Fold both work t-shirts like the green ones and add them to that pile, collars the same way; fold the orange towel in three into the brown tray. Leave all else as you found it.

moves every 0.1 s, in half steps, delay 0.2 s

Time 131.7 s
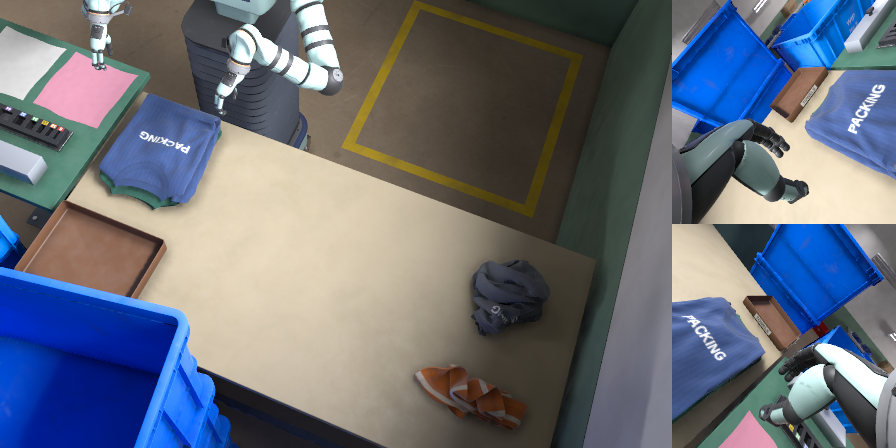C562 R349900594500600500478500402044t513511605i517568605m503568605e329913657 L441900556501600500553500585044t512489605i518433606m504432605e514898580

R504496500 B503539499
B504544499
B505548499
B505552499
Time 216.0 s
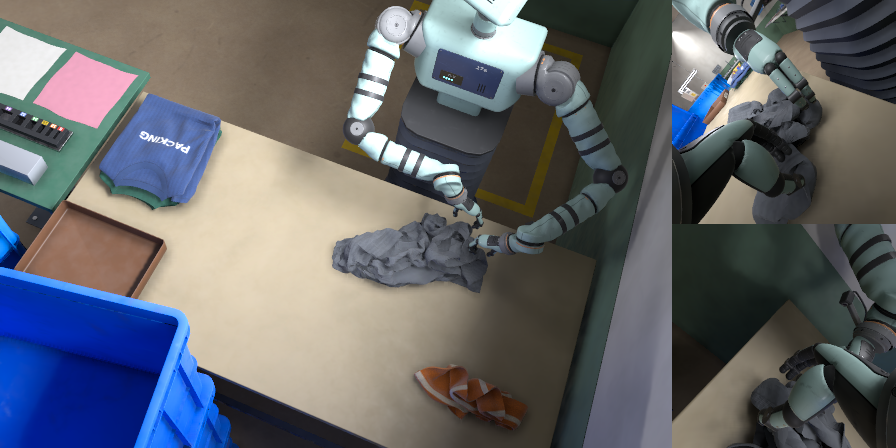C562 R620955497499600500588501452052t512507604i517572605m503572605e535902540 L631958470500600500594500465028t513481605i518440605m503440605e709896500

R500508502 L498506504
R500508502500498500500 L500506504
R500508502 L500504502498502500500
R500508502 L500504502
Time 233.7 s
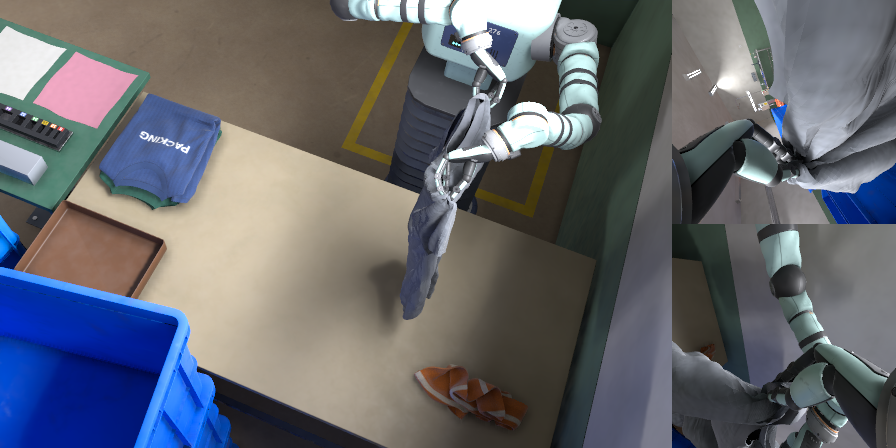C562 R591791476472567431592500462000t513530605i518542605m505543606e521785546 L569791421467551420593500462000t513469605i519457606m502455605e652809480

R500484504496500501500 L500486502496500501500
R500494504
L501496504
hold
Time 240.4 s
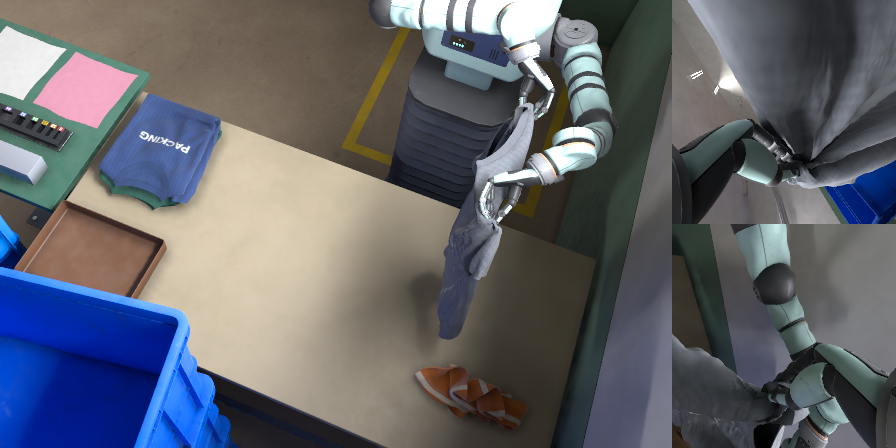C562 R616791469471565429593500462000t513530605i518542605m505543606e543781537 L590791407467547418593500462000t513469605i519457606m502455605e662811479

R478558513 L476556513
R468564516502500498500 L468562516
R466560516504500499500 L466560518e502538498
R464554518506500497500 L464556518
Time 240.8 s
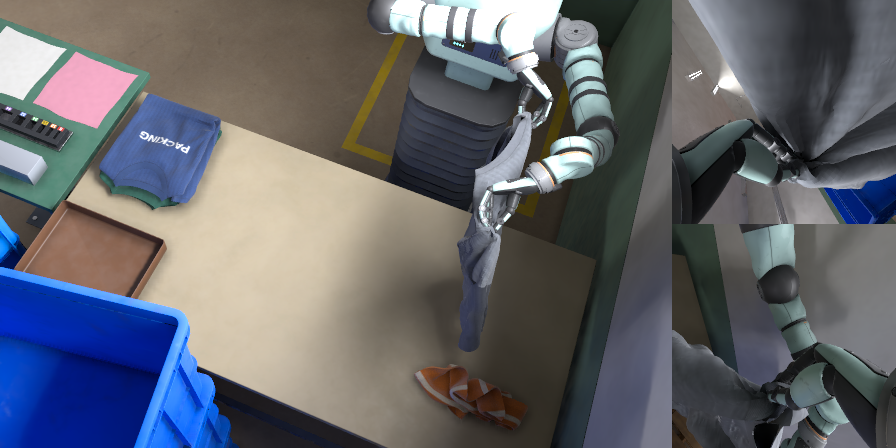C562 R615800469472564429593500463000t513530605i518542605m505543606e540785536 L590800407467547418593500463000t513469605i519457606m502455605e665818478

R461550519510500497500 L463552520502500500500
R459546521510500497500 L459546523
R455546523511500495500 L457546523500500498500
R451544522511500495500 L453544524500500498500
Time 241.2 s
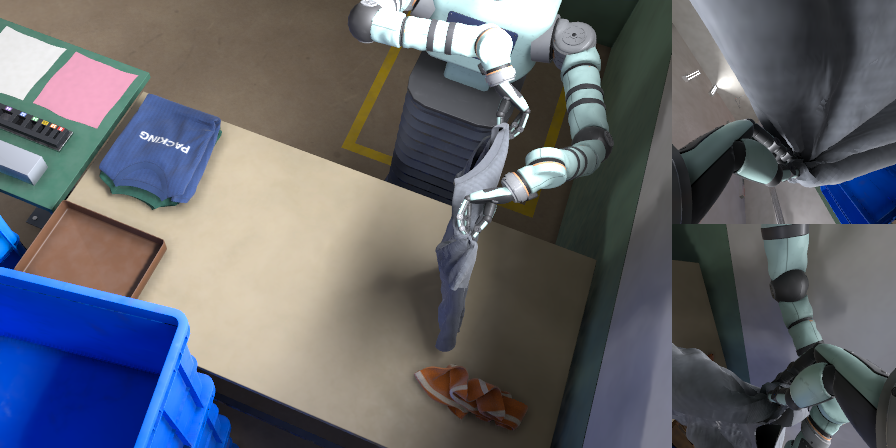C562 R607813472473568432593500463000t513530605i518542605m505543606e530792536 L582813410467547418593500463000t513469605i519457606m502455605e665826477

R449542522510500497500 L449544524
R449542524510500497500 L449544524502500500500
R449542524511500495500 L448542526
R449542522511500495500 L450542526
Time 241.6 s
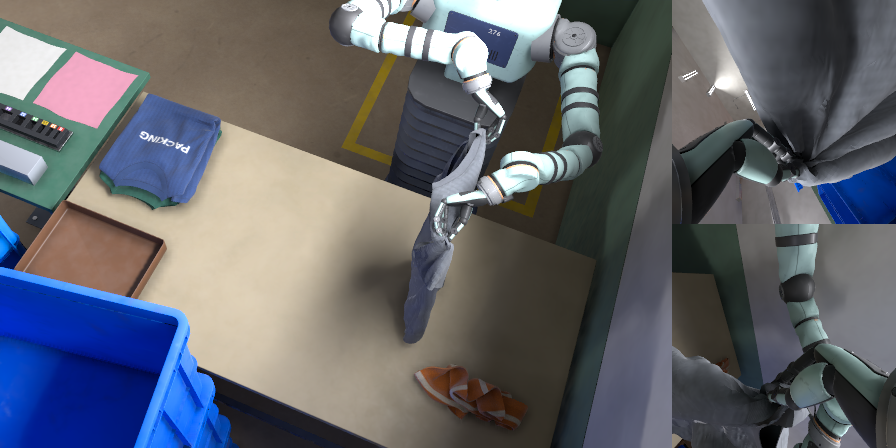C562 R597824477475574437593500463000t513530605i518542605m505543606e519799540 L572824414468548419593500463000t513469605i519457606m502455605e660832478

R451544522510502497500 L451544524500502498500
R453544522510502497500 L453544522502502498500
R453544520510500497500 L455544523
R453544520510500497500 L455544523
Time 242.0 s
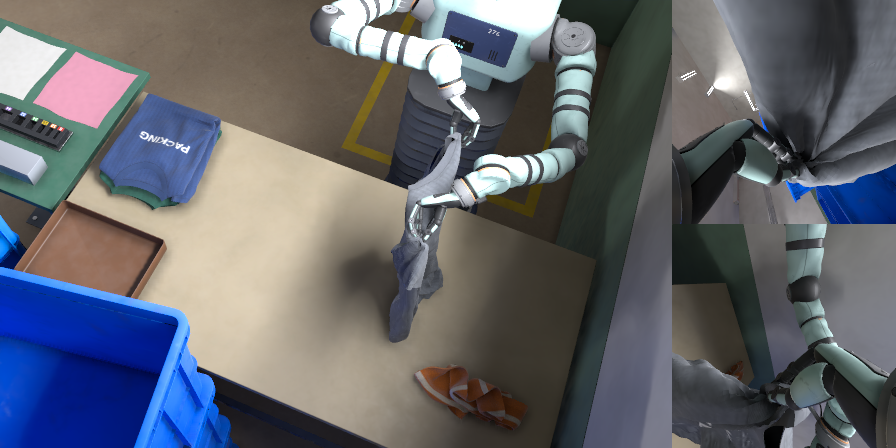C562 R586835481478579444593499463000t513530605i518542605m505543606e509806546 L560835419467549419593500462000t513469605i519457606m502455605e654837479

R455546521511500495500 L455546523
R455546521511500495500 L457546523
R455546519510500497500 L457544523
R457544519510500497500 L457544521
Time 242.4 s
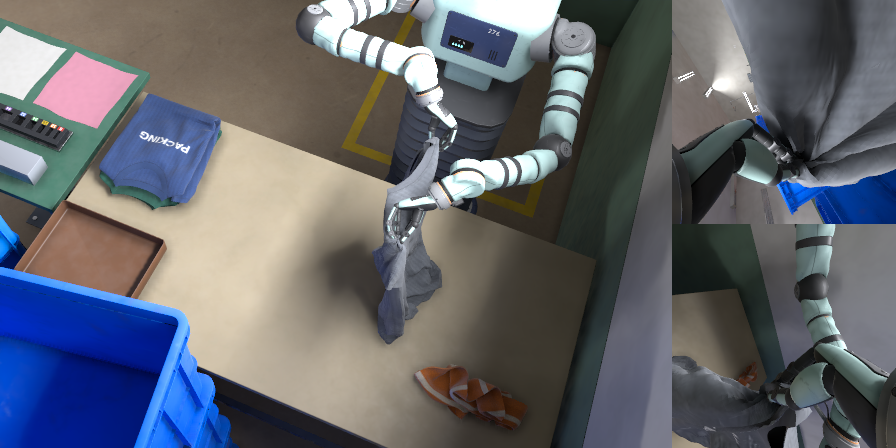C562 R575845486480584450593499463000t513530605i518542605m505543606e500813553 L550846423467550420593500462000t513469605i519457606m502455605e646841482

R457544519511500495500 L459544521
R459542519511500495500 L461542521
R464538518510500497500 L463540520
R468534514508500499500 L468534516t504468484
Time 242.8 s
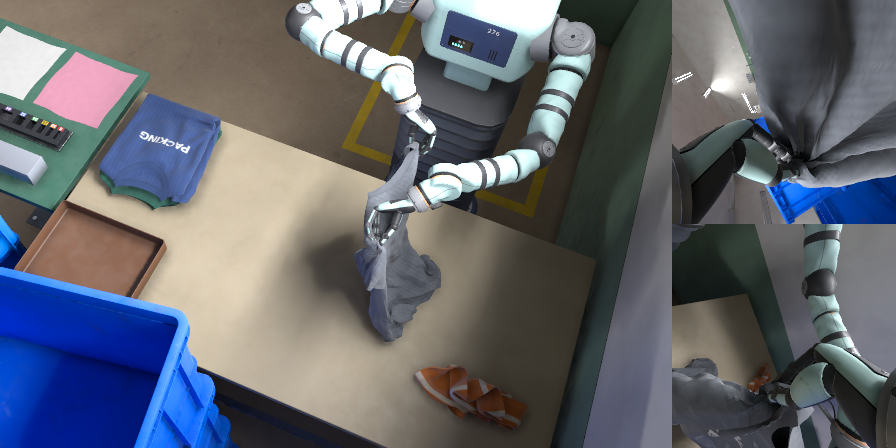C562 R565856490483589457593499463000t513530605i518542605m505543606e494820561 L539856427467550420593500462000t513469605i519457606m502455605e638845486

R470532512508500497500 L472530515
R474528513506500497500 L476528515
R476524511506500499500 L480524514
R481522510506500499500 L482520512
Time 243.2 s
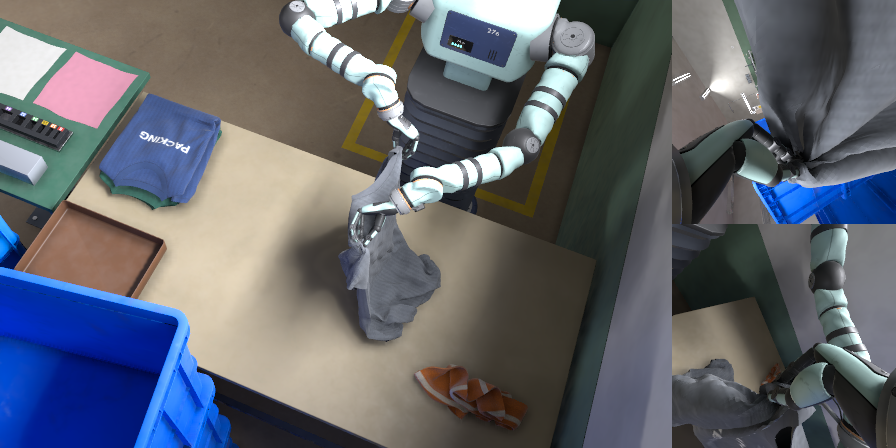C562 R557865493486592463593499463000t513530605i518542605m505543606e490824568 L531865430467550420593500462000t513469605i519457606m502455605e631846490

R485518510504502499500 L484516512
R487514508504502500500 L489512511
R491510507504500500500 L493510509
R498504504
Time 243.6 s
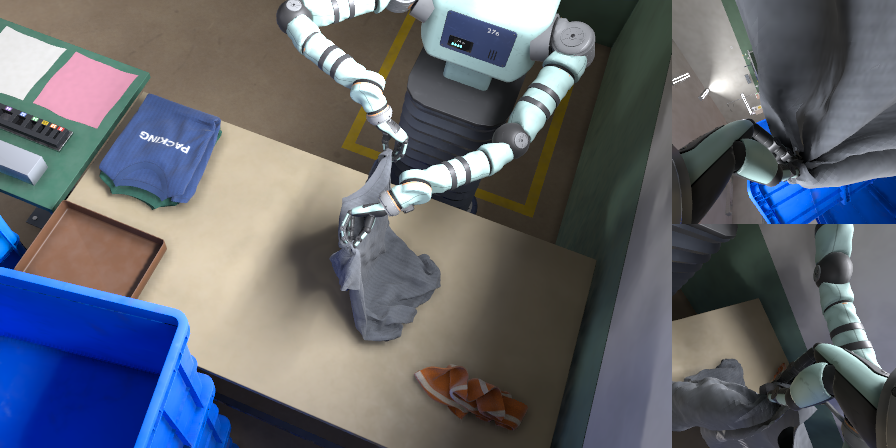C562 R552871495487593467593499462000t513530605i518542605m505543606e489826572 L526871432467550420593500462000t513469605i519457606m502455605e625846494

L504498502
hold
hold
hold
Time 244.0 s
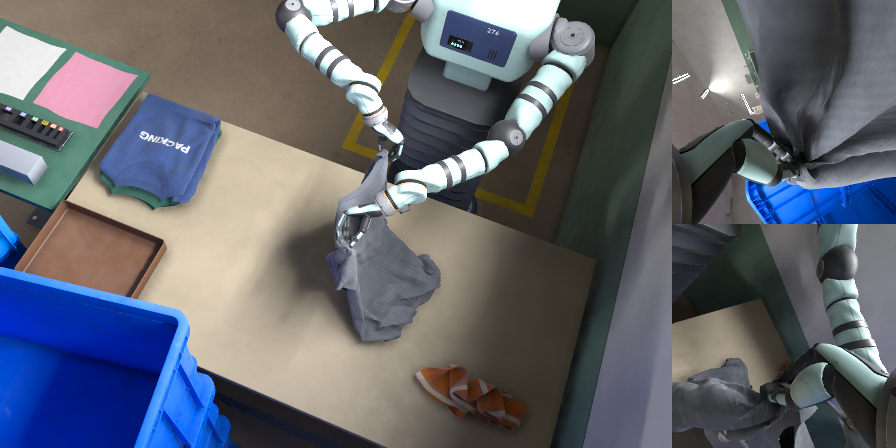C562 R550873496487594469593500462000t513530605i518542605m505543606e488827573 L524873433467550420593500462000t513469605i519457606m502455605e623846495

hold
R504496500 L505496505
R506496501 L508494503
R506496501
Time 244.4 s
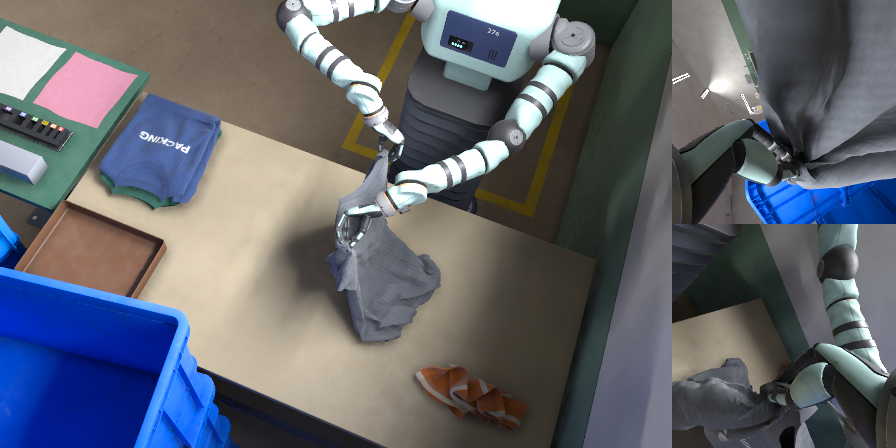C562 R550873496487594469593500462000t513530605i518542605m505543606e488827573 L524873433467550420593500462000t513469605i519457606m502455605e623846495

hold
hold
hold
hold
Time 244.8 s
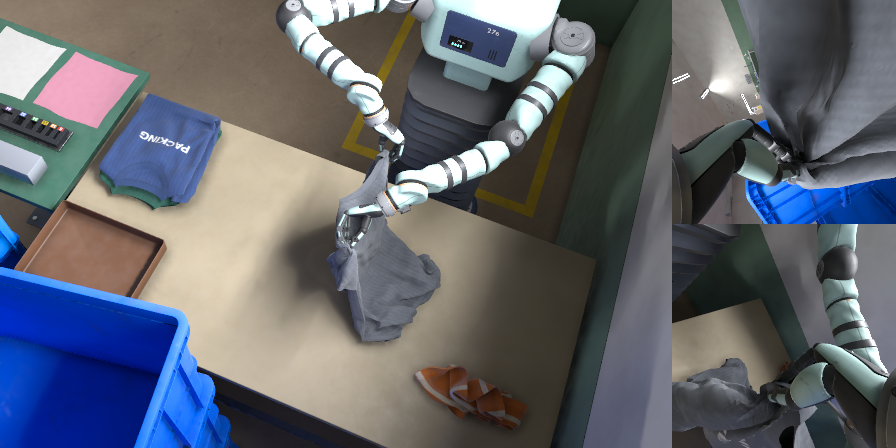C562 R550872496487594469593500462000t513530605i518542605m505543606e488827572 L525872433467550420593500462000t513469605i519457606m502455605e623846495

hold
hold
hold
hold
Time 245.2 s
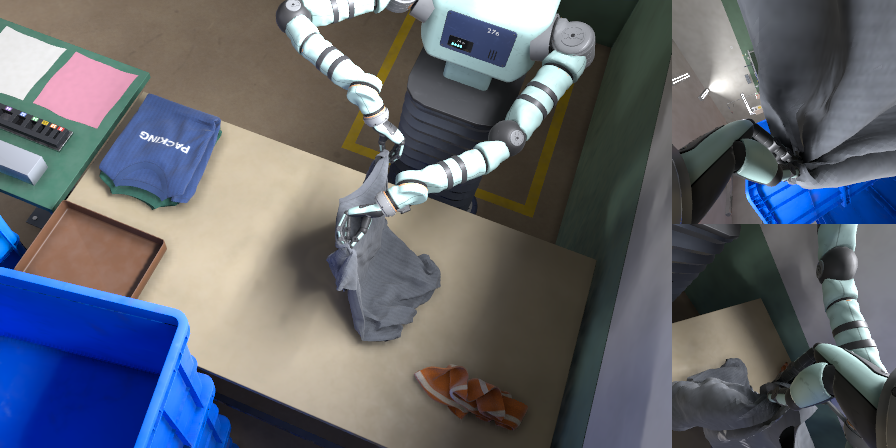C562 R550872496487594469593500462000t513530605i518542605m505543606e488827572 L525873433467550420593500462000t513469605i519457606m502455605e623846495

hold
hold
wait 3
R506496501 L508496503
B500499500
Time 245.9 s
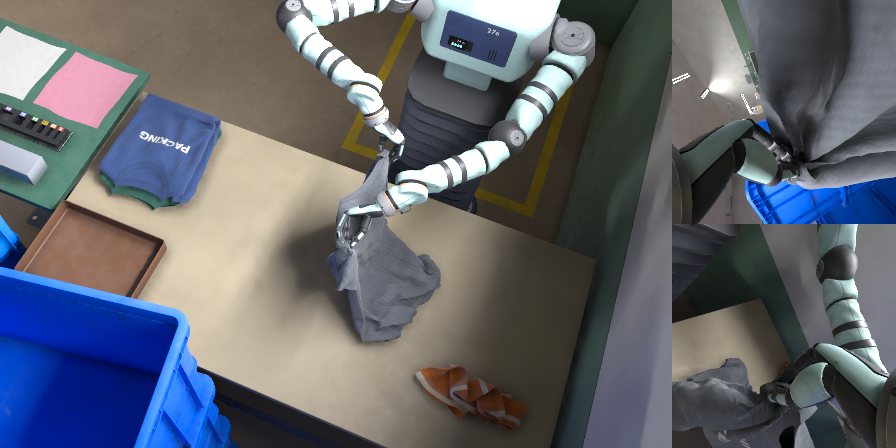C562 R550872496487594469593500462000t513530605i518542605m505543606e488827572 L525873433467550420593500462000t513469605i519457606m502455605e623846495

R508496499 L510496503 B500497500
R508498499 L510496503 B500496500
R508498499 L508496501 B500496500
R510496499 L510496499 B500495500
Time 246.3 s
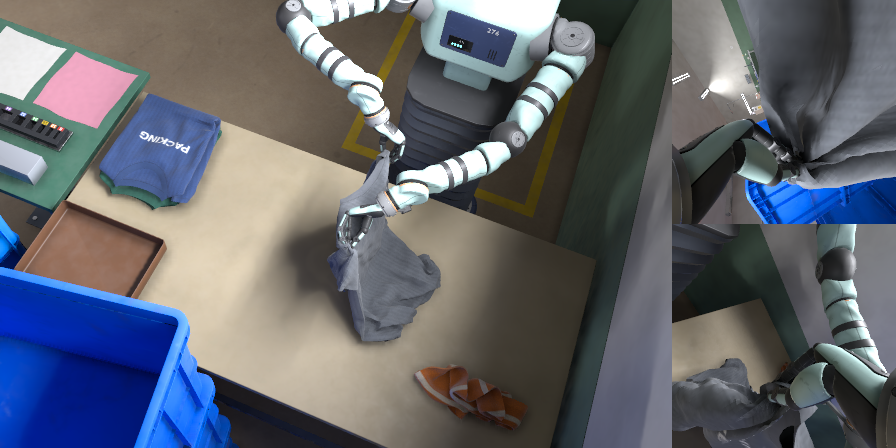C562 R551872495487594469593500462000t513530605i518542605m505543606e488827572 L525873433467550420593500462000t513469605i519457606m502455605e624847495

R514496498 L516496500 B500494500
R516496498 L518496498 B500494501
R517496496 L519496496 B500493501
R519496494 L519496496 B500492500
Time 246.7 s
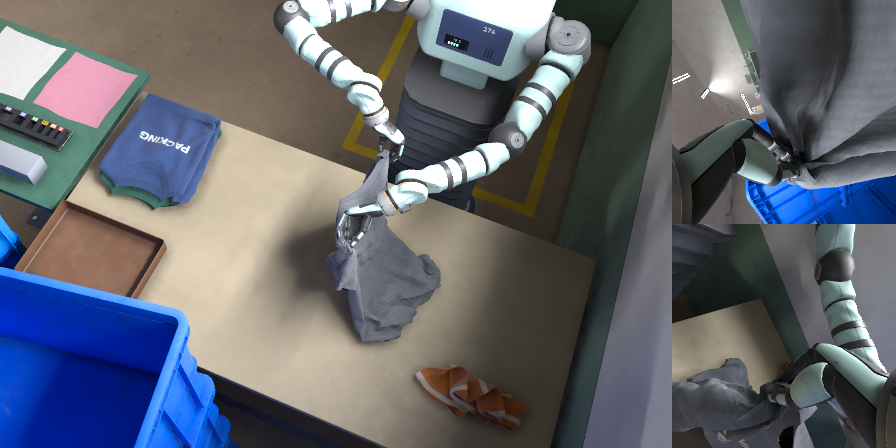C562 R550872496487594469593500462000t513530605i518542605m505543606e486827571 L525873433467550420593500462000t513469605i519457606m502455605e624848494

R519498496 L519496496 B500491500
R519498496 L520496498 B501490500
R521496495 L521496496 B501490500
R521496493 L523496493 B500489500
